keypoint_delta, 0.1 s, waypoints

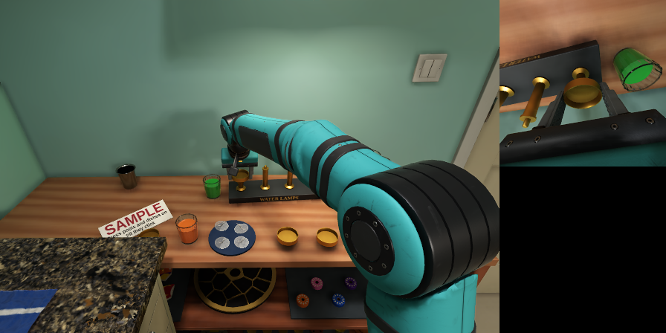R -41 528 797, -2 94 35, -100 0 -6, 58. Base. Camera 609, -1 53 85, 100 2 0

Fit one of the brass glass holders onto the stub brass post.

R500510500486500499514500501 B501500500
